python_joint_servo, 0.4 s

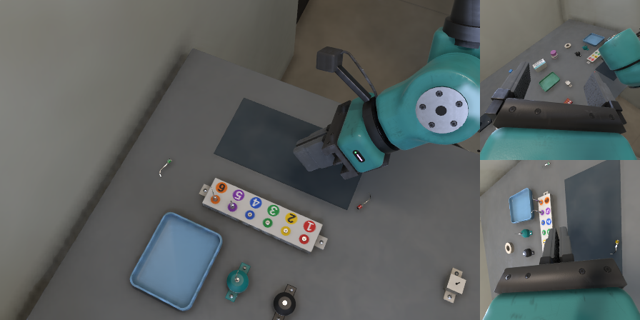R joints -22 64 91 -98 52 -16, 780 14 84, 63 -38 -68, -75 -53 -40, 4. L joints -10 15 138 14 -49 127, 559 246 293, 97 -7 -24, -17 -89 -42, 94. Camera 968 188 656, -17 -35 -92, -83 55 -6
right.servo_j([-0.385, 1.111, 1.588, -1.713, 0.909, -0.283])
right.gripper.move(0.004)
left.servo_j([-0.169, 0.266, 2.409, 0.244, -0.858, 2.216])
left.gripper.move(0.094)

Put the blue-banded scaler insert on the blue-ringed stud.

right.servo_j([-0.392, 1.154, 1.332, -1.165, 0.861, -0.192])
right.gripper.move(0.000)
left.servo_j([-0.168, 0.266, 2.409, 0.243, -0.858, 2.216])
